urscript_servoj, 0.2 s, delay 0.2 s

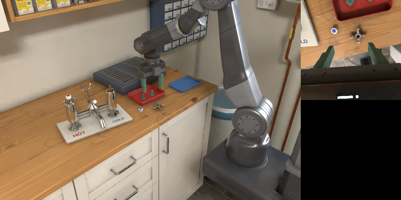R joints -14 30 89 0 61 24, 522 47 119, 0 1 -100, -19 -98 -1, 77. Torso joints 484. Camera -264 785 708, 63 -58 -52, -68 -73 -2
servoj([-0.2385, 0.5201, 1.5610, 0.0075, 1.0617, 0.4228])
rq_move(76)
set_torso([0.484])

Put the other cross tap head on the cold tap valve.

servoj([-0.1972, 0.5981, 1.6635, 0.0029, 0.8827, 0.3838])
